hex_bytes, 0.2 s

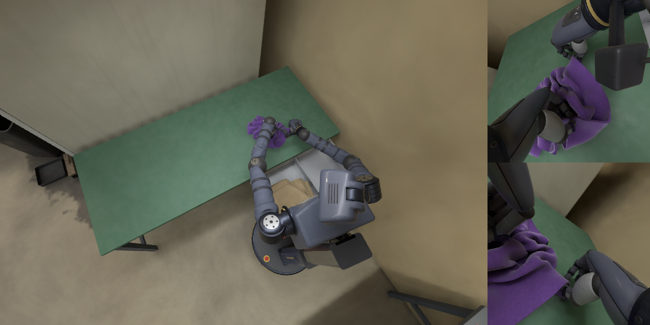R 341 1339 815, -5 97 26, -18 -26 95, 1, tips 16 34 123, 17 58 124, 6 43 73, -10 40 65, -21 39 59. L 193 1315 725, -16 94 -29, -45 -33 -83, 0, tips 16 -38 121, 17 -56 122, 6 -44 70, -10 -40 62, -21 -40 56. Base. Camera 2183, 1 92 38, 100 -1 0

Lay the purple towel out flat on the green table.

7FF7E3805800800800FFF83597372484F6A970E8007FF7E48087FE7E380A7F97E380280F806800800800FFF7E98638527DD7A08558017FE7E28018017E48017F57F0800800800
